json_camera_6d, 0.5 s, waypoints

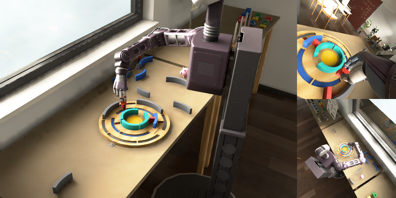R -123 -4 1666, -2 83 56, -5 55 -83, 9, tips 13 28 105, 20 50 106, 5 50 105, -8 33 52, -16 30 49. Base. Camera 1847, 3 -82 -56
{"arm": {"position": [-0.123, -0.004, 1.666], "rotation": [0.999, 0.046, -0.024, -0.046, 0.554, -0.831], "gripper": 0.009, "thumb": [0.013, 0.028, 0.105], "index": [0.020, 0.050, 0.106], "middle": [0.005, 0.050, 0.105], "ring": [-0.008, 0.033, 0.052], "little": [-0.016, 0.030, 0.049]}, "base": [0.000, 0.000, 0.000]}

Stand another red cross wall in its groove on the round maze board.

{"arm": {"position": [-0.149, 0.054, 1.597], "rotation": [0.980, -0.093, 0.175, 0.197, 0.544, -0.815], "gripper": 0.000, "thumb": [0.015, 0.044, 0.099], "index": [0.019, 0.042, 0.103], "middle": [0.005, 0.044, 0.103], "ring": [-0.008, 0.033, 0.052], "little": [-0.016, 0.030, 0.049]}, "base": [0.000, 0.000, 0.000]}
